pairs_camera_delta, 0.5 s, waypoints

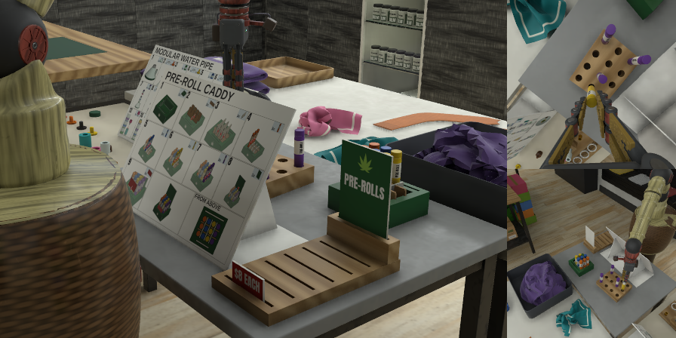R -42 -164 1650, 0 94 35, -12 34 -93, 20. Base. Camera 598, 0 -94 -35

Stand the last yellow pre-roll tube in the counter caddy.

position x=+12 y=-60 z=-33 rotation rx=-0.2 ry=+0.0 rz=+0.1 grip=-7 | base forward=+0 left=+0 turn_left=+0.0
